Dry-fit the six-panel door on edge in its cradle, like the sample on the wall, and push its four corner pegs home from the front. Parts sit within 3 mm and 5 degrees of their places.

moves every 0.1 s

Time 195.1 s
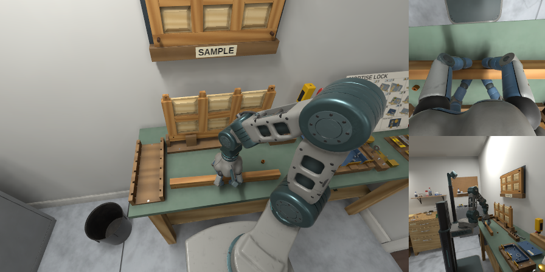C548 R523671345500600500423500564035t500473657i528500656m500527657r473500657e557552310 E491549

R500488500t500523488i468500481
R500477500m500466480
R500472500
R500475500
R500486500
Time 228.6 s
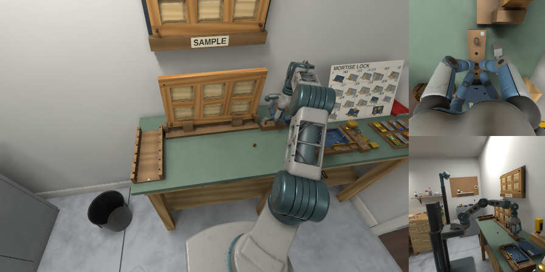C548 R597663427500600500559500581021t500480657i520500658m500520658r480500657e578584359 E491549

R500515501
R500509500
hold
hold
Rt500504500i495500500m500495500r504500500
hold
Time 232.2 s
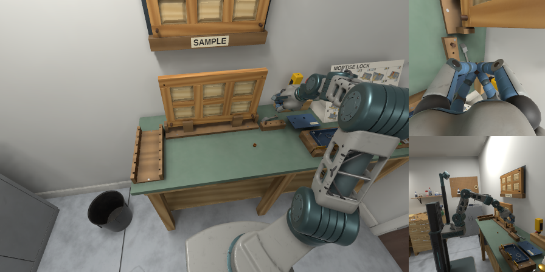C548 R590635424491575565561453563006t500487656i512500657m500512657r487500657e582558319 E491549

R488482492519499504500
R487481491518499504500
R485480491518500503500
R483480491519500503500
R482480491519500503500
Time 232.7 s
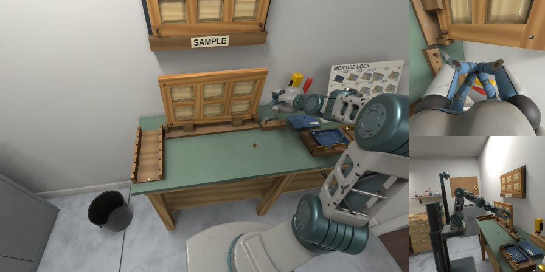C548 R582624419487548587565437544006t500487656i512500657m500512657r487500657e581554305 E491549

R483479491519500503500
R481477492519500503500
R479477492519500503500
R477476492518499503500
R477477493518499503500
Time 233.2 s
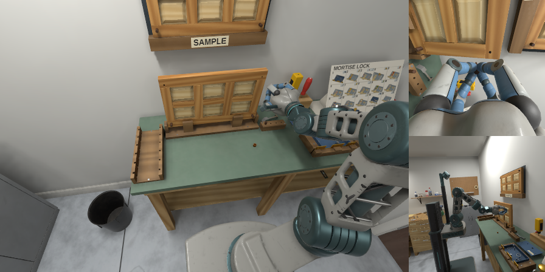C548 R571610415485515598568430521006t500487656i512500657m500512657r487500657e579553299 E491549

R482481496516500502500
R486487501512500502500
R491494508
R495498513502500500500
R498500510501500500500
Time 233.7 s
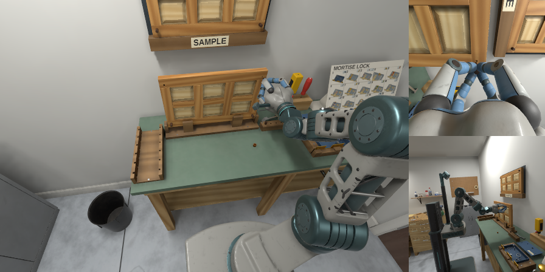C548 R566605418485500599570429511006t500487656i512500657m500512657r487500657e577554304 E491549

hold
hold
hold
R499500503
R499499505
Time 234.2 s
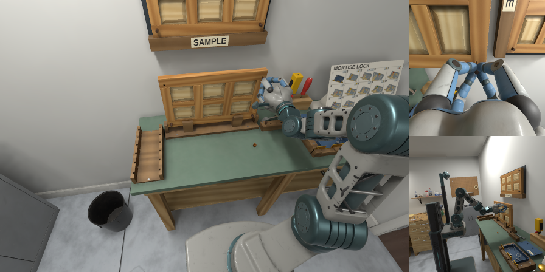C548 R566605419485500599570429510006t500487656i512500657m500512657r487500657e577554306 E491549

R499499507
R499500508
R498500510
R498500513
R498501514
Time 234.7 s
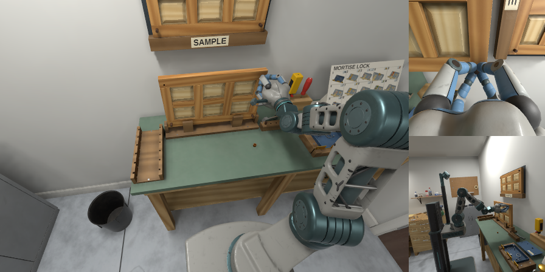C548 R565605424485500599570429511006t500487656i512500657m500512657r487500657e577555309 E491549

R499501513
R499500508
R500500503t500512494
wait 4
R501500500
hold
hold
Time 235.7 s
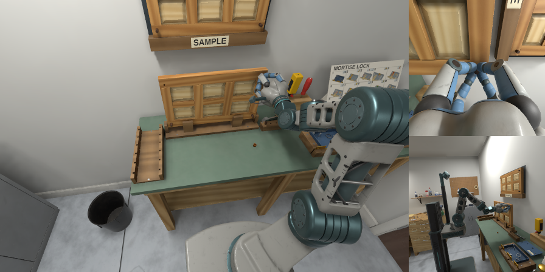C548 R565605427485500599570429511006t500487657i512500657m500512657r487500657e576555313 E491549

Rt500509495i483499489m499484490r516499490
Rt500503498i494500497m500494497r506500497
Rt500499500i501500500m500501500r499500500
Rt500497500i503500500m500503500r497500500
Rt500495500i505500500m500505500r495500500
Rt500494501i507500500m500506500r494500500
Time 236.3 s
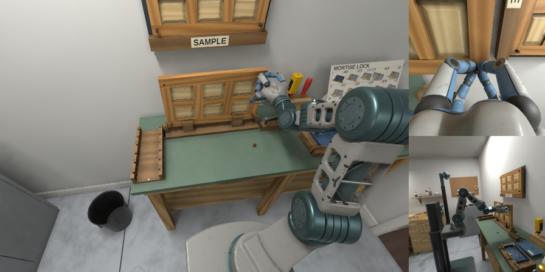C548 R565605427485500599570429510014t500483657i516500657m500516657r483500657e576555313 E491549

Rt500495501i506500500r496500500
Rt500498500i504500500
R500500498i501500500m500501500
R502500488
R503501478499500500500
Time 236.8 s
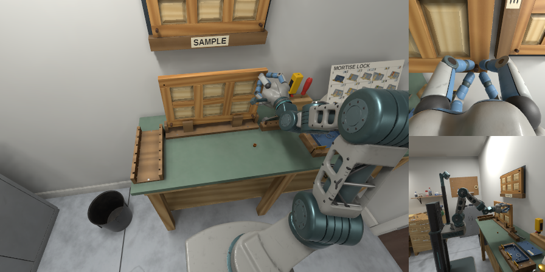C548 R565605424485500599570429511021t500480657i520500658m500520658r480500657e577555311 E491549

R504504478496500499500
R503510486492500498500t500500501e501496479
R504517494487500497500
R506522497484499495500
R506525500483499493500
